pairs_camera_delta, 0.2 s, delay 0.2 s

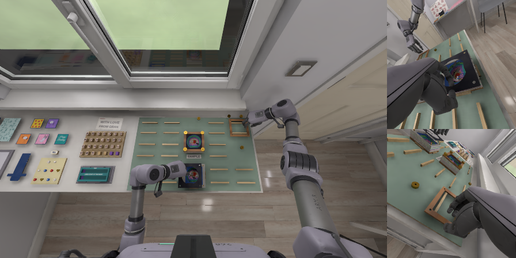R 355 -20 824, 0 37 93, -100 0 0, 25, tips 15 27 124, 22 67 125, 5 66 126, -11 40 66, -27 38 59. L -69 245 695, 1 41 91, -96 26 -10, 2, tips 15 -32 108, 22 -55 109, 5 -44 66, -12 -42 58, -27 -39 53. Base. Head 0 69. Camera 814, 0 -36 -93

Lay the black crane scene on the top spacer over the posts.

R: position x=+0 y=+3 z=+7 rotation rx=+0.0 ry=+0.2 rz=+0.5 grip=-1 thumb thumb_x=+0 thumb_y=+0 thumb_z=+0 index index_x=+0 index_y=-1 index_z=+0 middle middle_x=+0 middle_y=+0 middle_z=+0 ring ring_x=+0 ring_y=+0 ring_z=+0 little little_x=+0 little_y=+0 little_z=+0 | L: position x=+3 y=+2 z=+3 rotation rx=+0.0 ry=+0.1 rz=+0.0 grip=-2 thumb thumb_x=+1 thumb_y=-4 thumb_z=-2 index index_x=+0 index_y=+4 index_z=-2 middle middle_x=+0 middle_y=+0 middle_z=+0 ring ring_x=+0 ring_y=+1 ring_z=+0 little little_x=+0 little_y=+0 little_z=+0 | base forward=+0 left=+0 turn_left=+0.0 | head pan=-0.1 tilt=+0.0
